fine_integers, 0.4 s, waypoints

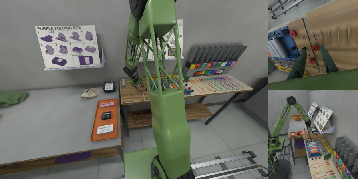R 665 26 54, 0 -37 -93, 1 93 -37, 42. Base. Camera 23 182 627, 74 -11 -66, -15 -99 0
66548,2584,5446,-159,-30828,5939,4184,0,0,0

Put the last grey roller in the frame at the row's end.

71467,14321,5850,-163,-31313,2776,4183,5,12,1
